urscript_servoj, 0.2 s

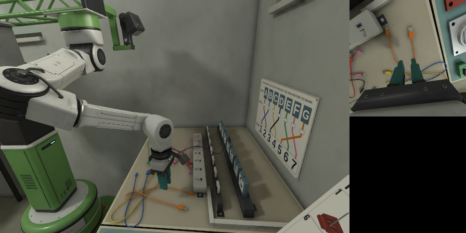R joints 88 83 -127 124 60 -65 -118, 648 -223 76, 1 0 -100, -27 -96 0, 20. Torso joints 505. Base. Camera 751 -680 514, -10 93 -36, 99 9 -6
servoj([1.5307, 1.4445, -2.2224, 2.1728, 1.0502, -1.1263, -2.0645])
rq_move(200)
set_torso([0.505])
set_base([0.000, 0.000, 0.0000])

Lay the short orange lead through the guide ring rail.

servoj([1.4162, 1.4188, -2.1608, 2.1550, 1.0894, -1.1850, -1.9627])
set_base([0.000, 0.000, -0.0002])
